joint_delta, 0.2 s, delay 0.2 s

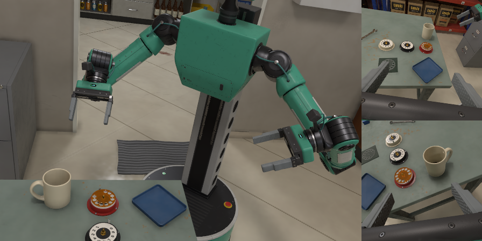R joints 37 31 -22 118 -138 84 16, 645 -183 203, 66 36 -66, 44 -90 -5, 100. L joints 30 53 2 104 -77 80 -35, 590 359 305, 43 -78 -45, -87 -49 2, 110. Torso joints 610. Camera 1402 446 822, -79 -33 -51, -47 87 17

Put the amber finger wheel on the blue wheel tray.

R572393388378404540553499 L499500501500501500500500
